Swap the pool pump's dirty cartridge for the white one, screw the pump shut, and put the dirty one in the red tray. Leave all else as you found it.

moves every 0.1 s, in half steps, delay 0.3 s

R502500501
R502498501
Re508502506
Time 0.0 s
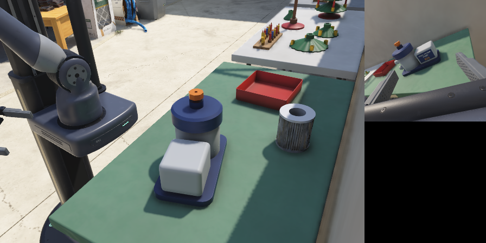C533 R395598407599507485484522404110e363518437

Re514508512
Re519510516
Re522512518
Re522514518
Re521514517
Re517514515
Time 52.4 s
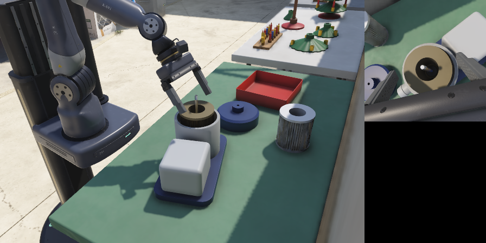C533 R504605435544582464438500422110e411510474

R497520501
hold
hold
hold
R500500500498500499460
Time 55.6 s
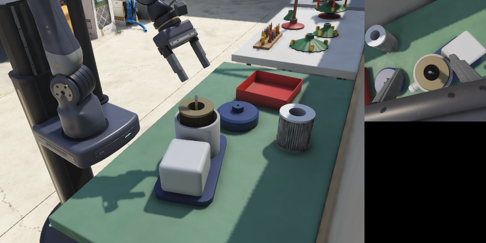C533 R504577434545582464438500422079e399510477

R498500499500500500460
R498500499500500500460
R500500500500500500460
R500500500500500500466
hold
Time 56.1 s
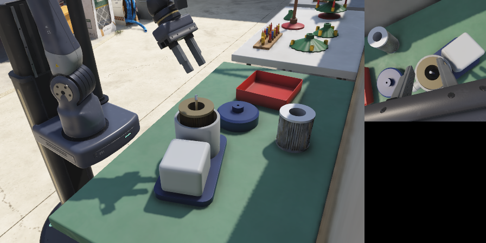C533 R504577434545582464438500422034e399510477

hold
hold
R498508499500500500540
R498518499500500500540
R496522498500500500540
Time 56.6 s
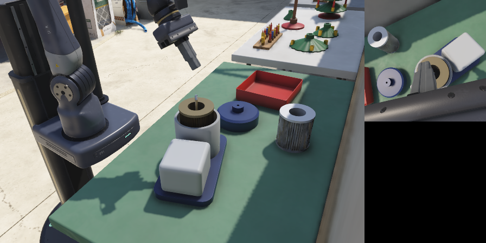C533 R504577434545582464438499422000e399510477

R496522500501500498540
R497522501501500498540
R497522501500500500540
R497524501502500501540
R498522499500500500540
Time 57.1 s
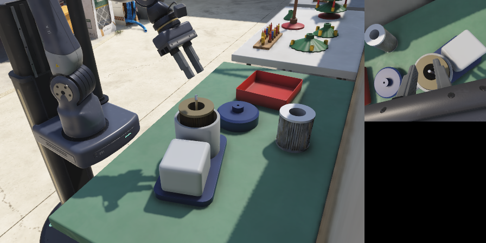C533 R504583434545582464438500422040e400510477

R498522499500500500540
R497524501500500500540
R496524500500500500534
R496524500
R496532500
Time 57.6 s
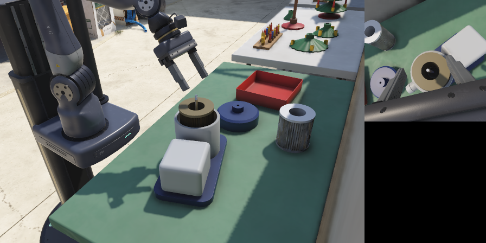C533 R503589435545582464438500422085e402510476

R497540501
R497536501
R497528501
R497514501
hold
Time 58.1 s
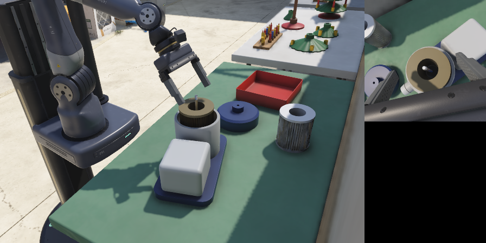C533 R503598435545582464438500422110e405510475

hold
hold
R505516494
R511532492
R508538493
R502538496
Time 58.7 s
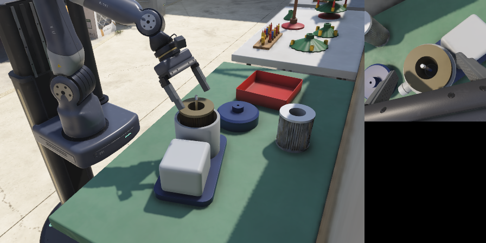C533 R503601435545582464438500422110e408510475

R500530500
R499520502
R498508499
R498502499
hold
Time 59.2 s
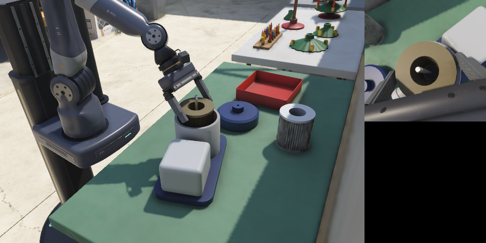C533 R504610434545582464438500422110e414510473

R500500500500500500460
R498500499500500500460
R498500499500500500460
R498498499500500500460
R498500499500500500490
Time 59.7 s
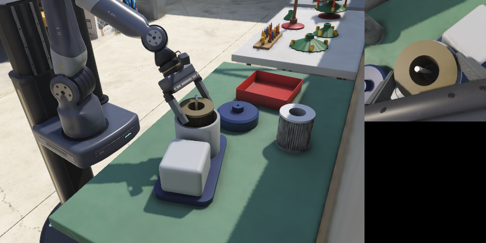C533 R504611434545582464438500422099e415510473

R498500499500500500490
R498500499500500500490
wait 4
R498484499
R498466499
R500434500
R497418501
R498406499
R499400497
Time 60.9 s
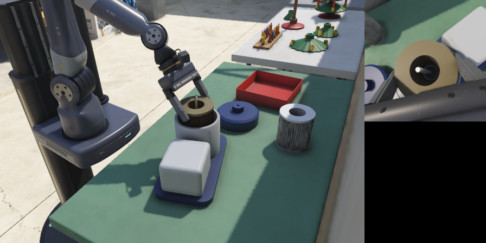C533 R504606434545582464438500422098e410510474

R501398498
R501402498
R507406495
R517420488500502500500
R543466472
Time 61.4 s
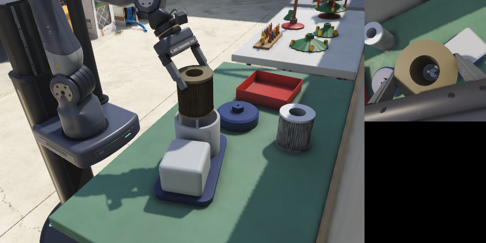C533 R504583434545582464438500422098e401510477

R566510457500502500500
R575546453
R574564454499502497500
R569574456
R565578459500502500500
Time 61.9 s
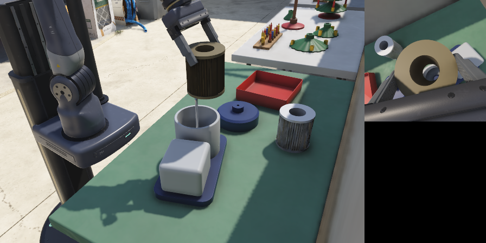C533 R515570427544582464437500422098e413510473

R564584461500502500500
R560584461
R554584464499502497500
R553588466499504497500
R549590469
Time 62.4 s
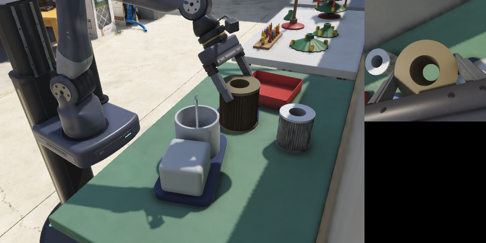C533 R534592416543582463436500424098e437515464

R545590473500502500500
R532578480
R519564489
R507544495
R501526498
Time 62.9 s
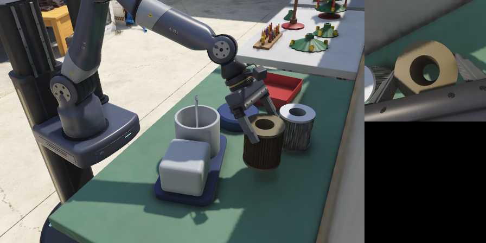C533 R548616407542582462434500425098e457527456

R497510501
hold
hold
R496506500503502499511
hold
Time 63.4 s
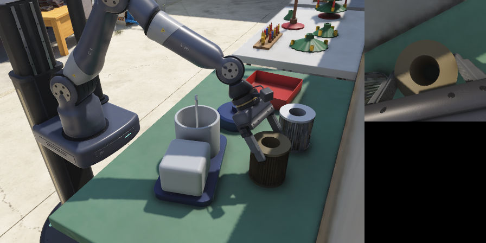C533 R550624406543582462434499425099e460530455

hold
hold
hold
hold
R499474502500498500500
